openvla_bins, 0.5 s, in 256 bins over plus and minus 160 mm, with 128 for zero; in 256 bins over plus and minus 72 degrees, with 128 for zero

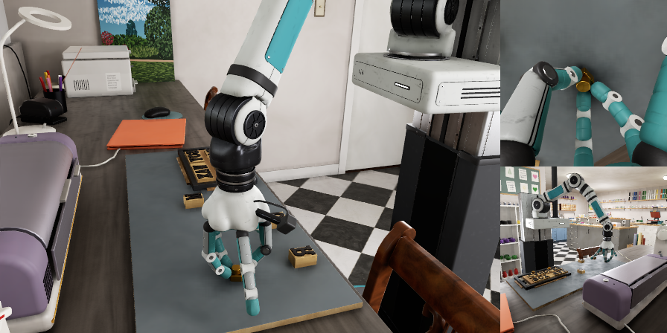R -24 166 660, -2 93 37, -100 -4 6, 18, tips 0 -17 147, 112 -36 130, 10 14 147, -10 14 148, -109 -35 133. Base. Camera 436, 1 -93 -37

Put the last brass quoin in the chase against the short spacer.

128 122 125 128 128 128 0 128 131 126 122 130 133 129 127 127 128 127 127 132 129 132 128 128 128
